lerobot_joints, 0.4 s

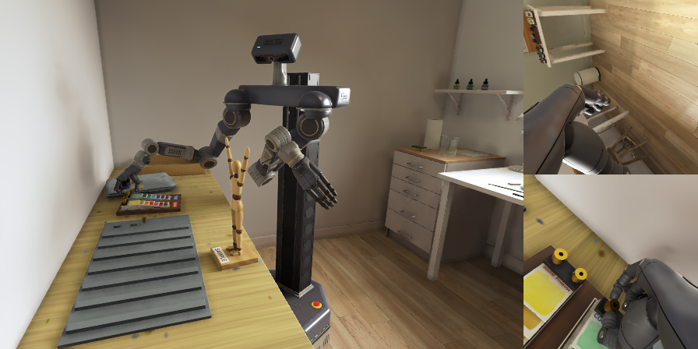R joints 78 44 -64 85 33 -69 12, 499 -480 51, -2 0 -100, 93 -37 -1, 7, tips 17 32 105, 19 63 107, 7 43 68, -10 40 60, -21 40 54. L joints -69 45 80 135 -95 -94 -35, 199 341 186, -70 29 -65, -58 -76 29, 96, tips 15 12 123, 21 -106 124, 4 -106 125, -13 -107 122, -28 -104 102. Torso joints 515. Base. Camera 1057 882 533, -70 -66 -27, -69 72 1
{"right_j1.pos": 77.9, "right_j2.pos": 43.9, "right_j3.pos": -64.0, "right_j4.pos": 85.2, "right_j5.pos": 32.5, "right_j6.pos": -68.6, "right_j7.pos": 11.8, "right_grip.pos": 7, "right_thumb_x.pos": 16.9, "right_thumb_y.pos": 31.8, "right_thumb_z.pos": 105.2, "right_index_x.pos": 18.8, "right_index_y.pos": 63.2, "right_index_z.pos": 107.0, "right_middle_x.pos": 6.5, "right_middle_y.pos": 43.4, "right_middle_z.pos": 67.6, "right_ring_x.pos": -9.6, "right_ring_y.pos": 40.4, "right_ring_z.pos": 60.1, "right_little_x.pos": -21.5, "right_little_y.pos": 39.7, "right_little_z.pos": 54.5, "left_j1.pos": -68.7, "left_j2.pos": 45.4, "left_j3.pos": 80.5, "left_j4.pos": 135.0, "left_j5.pos": -95.4, "left_j6.pos": -93.6, "left_j7.pos": -35.3, "left_grip.pos": 100, "left_thumb_x.pos": 15.0, "left_thumb_y.pos": 12.0, "left_thumb_z.pos": 123.1, "left_index_x.pos": 21.1, "left_index_y.pos": -105.7, "left_index_z.pos": 124.2, "left_middle_x.pos": 4.0, "left_middle_y.pos": -106.2, "left_middle_z.pos": 125.3, "left_ring_x.pos": -12.6, "left_ring_y.pos": -106.9, "left_ring_z.pos": 121.5, "left_little_x.pos": -28.2, "left_little_y.pos": -104.4, "left_little_z.pos": 102.2, "t1.pos": 514.7, "forward.pos": 0.0, "left.pos": 0.0, "turn_left.pos": 0.0}

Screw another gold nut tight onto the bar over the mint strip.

{"right_j1.pos": 76.1, "right_j2.pos": 53.3, "right_j3.pos": -61.3, "right_j4.pos": 67.5, "right_j5.pos": 70.8, "right_j6.pos": -70.8, "right_j7.pos": -45.7, "right_grip.pos": 1, "right_thumb_x.pos": 17.0, "right_thumb_y.pos": 34.4, "right_thumb_z.pos": 106.6, "right_index_x.pos": 18.0, "right_index_y.pos": 59.2, "right_index_z.pos": 107.8, "right_middle_x.pos": 6.5, "right_middle_y.pos": 43.3, "right_middle_z.pos": 73.7, "right_ring_x.pos": -9.6, "right_ring_y.pos": 40.4, "right_ring_z.pos": 66.1, "right_little_x.pos": -21.5, "right_little_y.pos": 38.7, "right_little_z.pos": 59.5, "left_j1.pos": -68.6, "left_j2.pos": 45.4, "left_j3.pos": 80.5, "left_j4.pos": 135.0, "left_j5.pos": -95.3, "left_j6.pos": -93.6, "left_j7.pos": -35.4, "left_grip.pos": 100, "left_thumb_x.pos": 15.0, "left_thumb_y.pos": 12.0, "left_thumb_z.pos": 123.1, "left_index_x.pos": 21.1, "left_index_y.pos": -105.7, "left_index_z.pos": 124.2, "left_middle_x.pos": 4.0, "left_middle_y.pos": -106.2, "left_middle_z.pos": 125.3, "left_ring_x.pos": -12.6, "left_ring_y.pos": -106.9, "left_ring_z.pos": 121.5, "left_little_x.pos": -28.2, "left_little_y.pos": -104.4, "left_little_z.pos": 102.2, "t1.pos": 514.7, "forward.pos": -0.1, "left.pos": 0.0, "turn_left.pos": 0.0}
